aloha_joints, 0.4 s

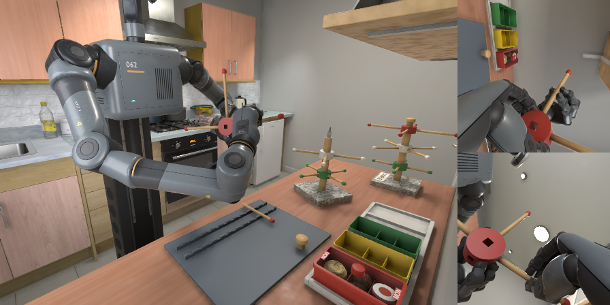R joints 36 14 -36 61 -29 83 64, 500 86 361, -21 97 -14, -27 8 96, 2, tips 15 39 123, 24 57 125, 6 58 124, -14 42 57. L joints -17 63 -28 130 -113 -16 -68, 412 82 337, 40 -80 46, -81 -7 58, 46, tips 16 -14 123, 26 -75 124, 6 -76 124, -14 -43 56. Torso joints 832. Base. Camera 872 -457 474, -62 72 -30, 76 65 0
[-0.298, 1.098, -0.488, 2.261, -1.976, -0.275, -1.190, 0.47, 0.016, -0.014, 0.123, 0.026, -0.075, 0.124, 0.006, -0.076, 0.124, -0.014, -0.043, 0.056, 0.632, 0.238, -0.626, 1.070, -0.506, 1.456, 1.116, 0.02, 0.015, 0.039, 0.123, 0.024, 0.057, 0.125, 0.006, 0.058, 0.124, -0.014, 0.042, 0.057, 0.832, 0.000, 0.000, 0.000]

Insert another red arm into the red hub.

[-0.295, 1.093, -0.483, 2.258, -1.970, -0.272, -1.191, 0.32, 0.022, -0.055, 0.110, 0.025, -0.055, 0.120, 0.006, -0.056, 0.117, -0.013, -0.043, 0.056, 0.547, 0.255, -0.634, 1.141, -0.485, 1.337, 1.258, 0.00, 0.025, 0.075, 0.103, 0.022, 0.035, 0.114, 0.006, 0.039, 0.113, -0.013, 0.042, 0.057, 0.832, 0.000, 0.000, 0.000]
